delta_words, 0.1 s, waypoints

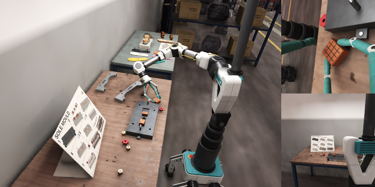R 183 861 1251, 54 63 -55, -44 77 45, 52, tips 0 -38 199, 26 15 201, -26 13 201. Base. Camera 900, 4 55 84, 100 -7 0

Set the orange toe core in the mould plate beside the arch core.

R up 54 tipaway 0 close 15t500501500i474494493m527493493 B500499500
